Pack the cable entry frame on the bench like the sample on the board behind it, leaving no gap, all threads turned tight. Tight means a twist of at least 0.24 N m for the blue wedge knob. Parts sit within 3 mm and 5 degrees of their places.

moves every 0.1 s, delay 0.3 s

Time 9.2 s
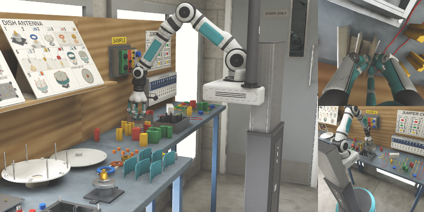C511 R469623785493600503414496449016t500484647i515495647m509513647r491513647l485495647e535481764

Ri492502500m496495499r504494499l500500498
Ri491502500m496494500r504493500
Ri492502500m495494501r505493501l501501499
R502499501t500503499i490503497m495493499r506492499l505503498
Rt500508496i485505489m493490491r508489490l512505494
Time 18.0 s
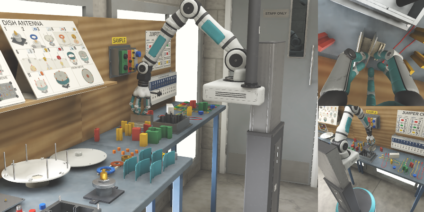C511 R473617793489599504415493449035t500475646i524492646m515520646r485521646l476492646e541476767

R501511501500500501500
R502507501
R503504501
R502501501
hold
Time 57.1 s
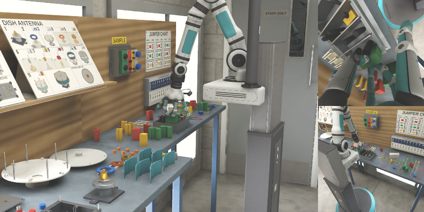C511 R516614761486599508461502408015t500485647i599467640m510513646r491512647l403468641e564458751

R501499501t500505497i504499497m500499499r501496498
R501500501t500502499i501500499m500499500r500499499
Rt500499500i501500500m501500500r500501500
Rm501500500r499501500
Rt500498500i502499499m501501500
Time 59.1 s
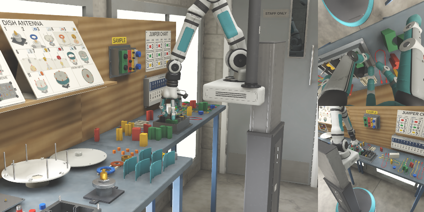C511 R513611749493600504403492525026t500479647i609465633m512517647r488517647l388464629e565458746

R498500490497542499500
R498500490497543500500i504499496
R498501489497542500500
R498501488497542499500
R497501487498542498500
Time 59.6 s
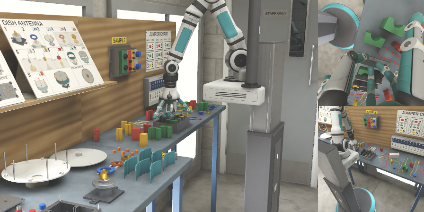C511 R512611743496600503451496587026t500479647i610464632m512517647r488517647l388464629e562459744

R497501486498540499500
R498506488498532499500
R499510492499521499500
R500510496500511500500
R501507499
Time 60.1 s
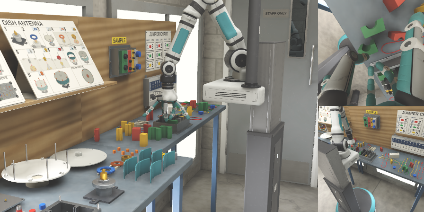C511 R510613735499600501526500597026t500479647i611464631m512517647r488517647l388464629e559460741

R501503501
hold
hold
hold
R501504501
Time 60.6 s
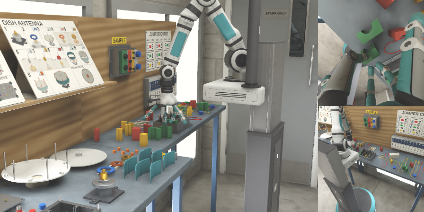C511 R509617734500600500540500592026t500479647i611464631m512517647r488517647l388464629e555463740

R501509501
R501511501
R501511500t500503500i502499498m499498500r501498500
R501508500t500506500m497495500r503496500
R501504501r503496500
Rt500506500m497495500r503496500
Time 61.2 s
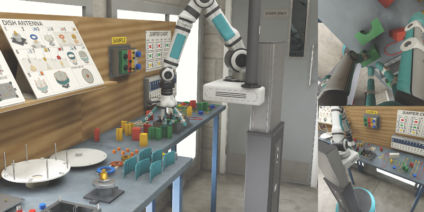C511 R509620734500600500540500592026t500479647i611464631m512517647r488517647l388464629e551465739

Rt500502499m499499499r501499499
Rt500505497i500500499m498497498r502497498l501500501
Ri497501502m498497497l503501503
R501499500t500506497i496501504m497495498r502496498l504501504
R501497500i497501503l505502505
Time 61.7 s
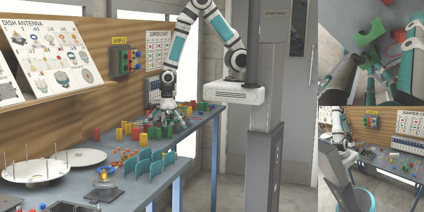C511 R509623734500600500540500592016t500485648i611464631m510513647r490513647l388464629e549466739

R501489500i499500501m498496498l506502505
R502478500l506502505
R502468501i499500501l506502505
R502462501l506502504
R502462502
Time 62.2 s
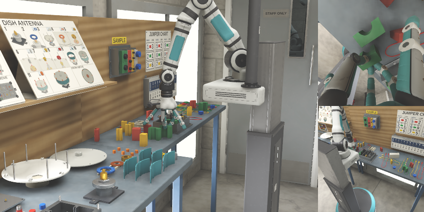C511 R509621734500600500540500592015t500485647i606466635m509513647r491513646l392465634e551465739

R502467505l502500501
R505477513i499500500l503501501
R508487523
R511494535
R514498544i496502503m499496498
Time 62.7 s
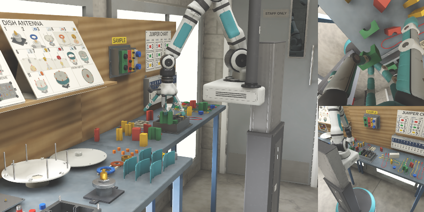C511 R510603735499600500539500592015t500485647i605466636m509513647r491513646l400468639e568456742

R515499548i494502504
R516499548
R514500545
R513500539
R509501526
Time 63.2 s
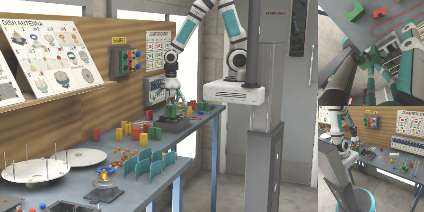C511 R516600754500600500540500592015t500485647i601467639m509513646r491513646l403469640e575454748

R505502514
R502504506
R501505502
R501503500
R501501500
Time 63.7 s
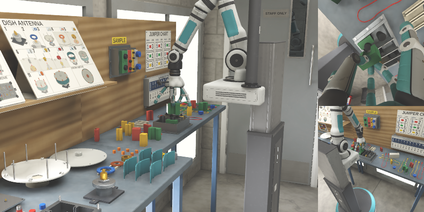C511 R521600771500600500540500592015t500485647i598468641m509513646r491513646l403469640e576454753

hold
hold
hold
R501502501498499500500
R501505501497499501500
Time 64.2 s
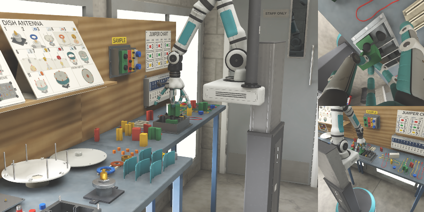C511 R521602772500600500540500592015t500485647i598468641m509513646r491513646l403469640e574455754

R501507501498499501500
R501508501
R501509500
R501511500
R501512500
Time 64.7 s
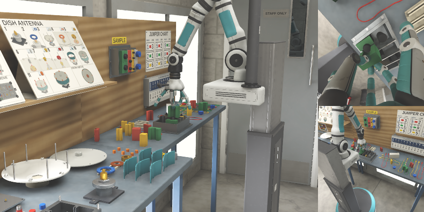C511 R521605772499600497538503592015t500485647i598468641m509513646r491513646l403469640e572455755

R501513501m500495498r500497499
R501513501
R502511501
R502506500
hold
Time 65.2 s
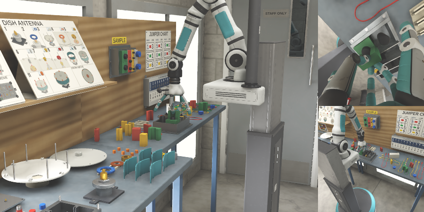C511 R520612772499600497538503592015t500485647i598468641m509512646r491513646l403469640e565458758

hold
hold
R501500501t500503498m499498499r500498499
Rt500500499m500499500r500499500
Rt500499500m500501500r500501500
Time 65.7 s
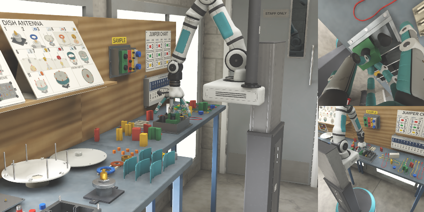C511 R521614772499600497538503592015t500485647i598468641m510512646r491513646l403469640e562460759

Rm501501500r499501500
Rt500499500r499501500
R501498500t500498500i502499499m502502500r498502500l498499499
R501492499t500496500i508497494m502503500r498503500l492497495
R499486496t500499500i511497492m501501500r499501500l491497494
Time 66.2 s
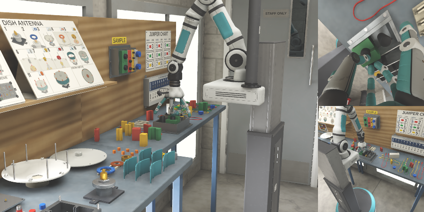C511 R520615772499600497538503592017t500484647i598468641m510513647r491513646l403469640e562460759

R495487488t500497500i511497491m501502500r498502500l491497493
R489493478500501500500i508498493l492497494
R482499466501501501500i505498496
R477502456501501502500l496499497
R476502452501502502500i502499499l498499498
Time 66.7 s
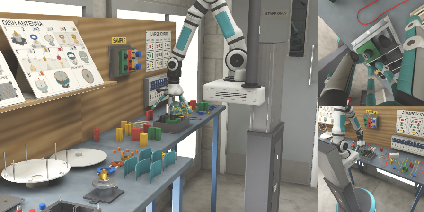C511 R519610768499600498538503592023t500480647i608465633m512516647r488516646l394466634e565458756

R475502453502502502500
R475503453501502503500
R476502454501502503500l499500499
R480502460
R484503468500501502500
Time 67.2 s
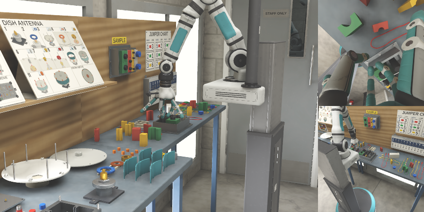C511 R505611744496600502541500591025t500479647i612463630m512516647r488517646l388463630e559460746

R490506480
R495509490
R499509497
R500507500
hold
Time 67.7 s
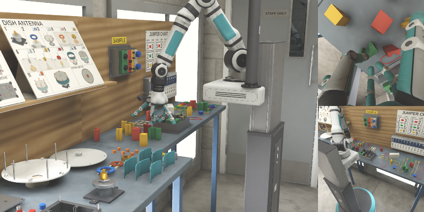C511 R496614726494600503543500590025t500479647i611464630m512516647r488517646l387463629e553464736

hold
R502499500
hold
hold
hold
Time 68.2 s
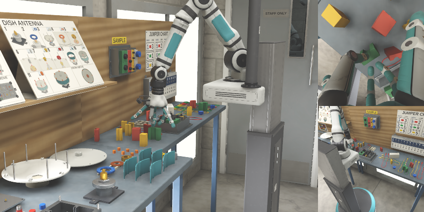C511 R495617726493600503543500590025t500479647i611464630m512516647r488517646l387463629e550466735

R501504501
R501509500
R501511500
R501510500t500503500m499499500r501499500
R501507501t500506500m497496500r503497500
R502504501
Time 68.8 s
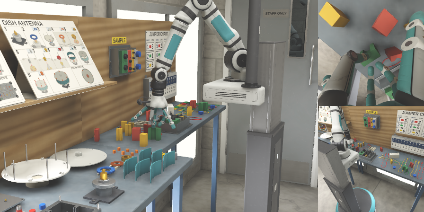C511 R496619726493600503543500590025t500479647i611464630m512516647r488517646l387463629e548468734

Rt500506500m497496500r503496500
Rm497496500r503496500
R501499500t500501499m500499499r503496500
Rt500504497i500500499m498497498r501498498l501500501
Rt500506496i498501502m498496497r501497497l505501504
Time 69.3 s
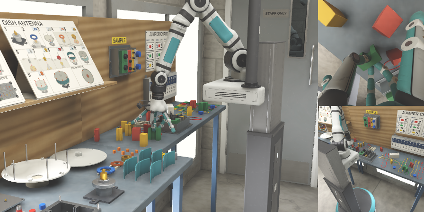C511 R496623726493600503543500590017t500484647i611464630m510514647r490514647l387463629e545470734

R501498501t500507497i496501504m497496498l506502505
R501488501i496501503m498496498l506502505
R502477500i497501503l506502504
R502467500i497501502m499495498l505502504
R501461501i496502503l505502504
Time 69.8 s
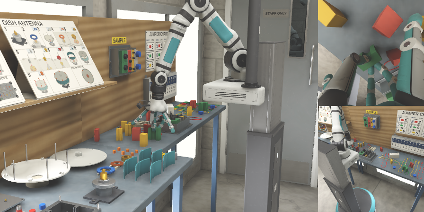C511 R495623726493600503543500590015t500485647i609465633m509513647r491513646l391464632e545470734

R501461503
R503467506i496502503l504501503
R505478515i496501503l505501503
R507488526
R509495538500499500500
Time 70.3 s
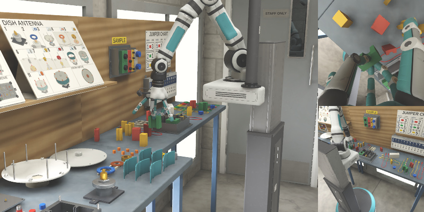C511 R495608726493600503543501590015t500486647i603466637m509513647r491513646l397467637e559461737

R511498547
R512499551i501500499
R513499551501499499500
R513499551
R512499550501499500500i499500501
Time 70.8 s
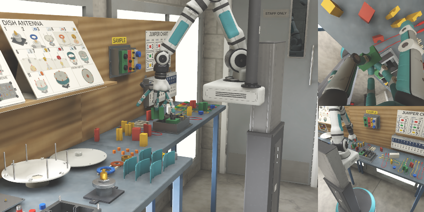C511 R499600742493600502542501591015t500485647i599468640m509513647r491513646l402468640e566457744

R512499547
R510499541501499500500
R507501528i501500499m499495498
R504502515
R502503506
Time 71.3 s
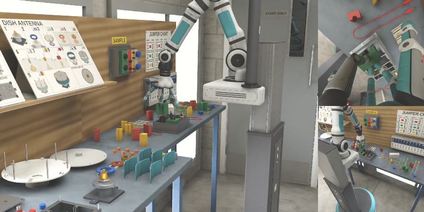C511 R505600770494600502541501591014t500485647i600468640m509513647r491513646l403468640e569456753

R502504501i499500500r500496499
R502504500
Ri497501501
hold
R501499500
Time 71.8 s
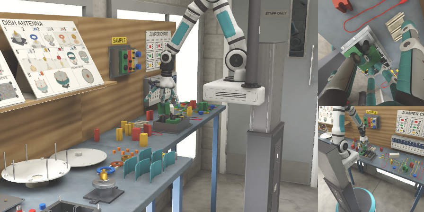C511 R507602778494600503540500592014t500485647i600468639m509513647r491513646l403468640e568457756

hold
hold
R502501501498500503500
R502503501496500505500
R502506501497500504500
R502508501
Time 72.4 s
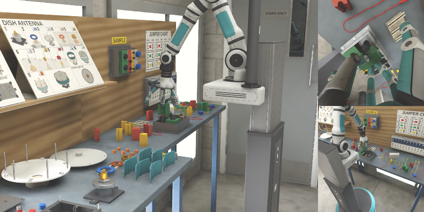C511 R507602778494600503540500592014t500485647i597469640m509512647r491513646l403468640e567457756

R502509500
R501510500
R501512500
R501514501
R501513501
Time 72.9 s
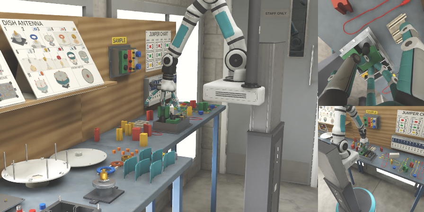C511 R507606778489599499540505591014t500485647i597469640m509512647r491513646l403468640e565458758

R502511500
R502506500
hold
hold
R501499501t500505497m500496498r500498499
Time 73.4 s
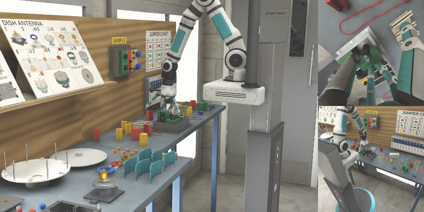C511 R507614778489599499540505591014t500485647i597469640m509512647r491513646l403468640e559462761

R501500501t500502500m500499500r500499500
R501500500t500499500m500501500r500501500
Rr499501500
Rt500499500m501501500
R501498500t500498500r499501500
R501491500t500496500m503502500r498502500
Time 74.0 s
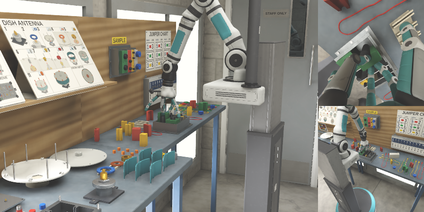C511 R507615778489599499540505591016t500485648i597469640m509513647r491514647l403468640e558462761

R499485498500499500500t500498500i505498497m501500500r499501500l495499497
R492487490t500498500i509497495m501501500r499501500l491497494
R483493481500498500500t500499499i509497494l488496491
R474498472500496499500i509497493l490497493
R468500464500495499500i507498494l493498494
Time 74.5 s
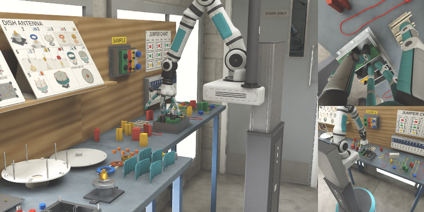C511 R507611777489599499539505592021t500482647i598468640m511515647r489515646l402468640e561461760

R464501461500493500500i506498495l496499496
R464502461500492500500i504499497
R464501461500493499500t500501500i502499498l498500498
R464501461500493499500
R464501461499492500500l499500500
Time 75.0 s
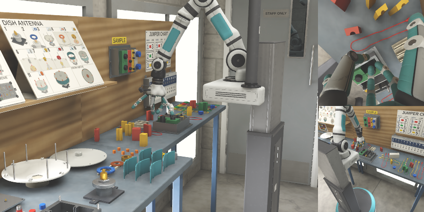C511 R491610761490600499532504595022t500481646i611464631m511515647r489516646l389464631e554463753

R465501461499492500500i503499497
R465501461500493500500i504499496
R465501462500493500500i504499496
R468501466499495500500
R474502472499496500500
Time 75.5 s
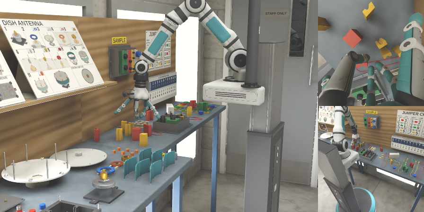C511 R471612739493600498518503598021t500482646i610464632m511515647r489516646l386463628e542471743

R481505481
R487508490
R492508496
R495507498
R498503499
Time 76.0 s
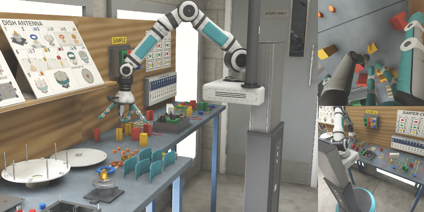C511 R455614722494600498509503600021t500482646i611464631m511515647r489516646l387464629e533481735

hold
hold
hold
R500504500
R499509500500501500500
R499512500
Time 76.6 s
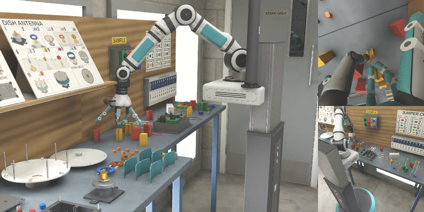C511 R452617720493600497509503600021t500482646i611464631m511515647r489516646l387464629e530485734

R500510500t500501500i502499498m499498499r501499500
R501507501t500504500m497495499r503496500
R501503501m497495500
Rt500504500m497496500r503496500
Rt500505500m497496500r503496500
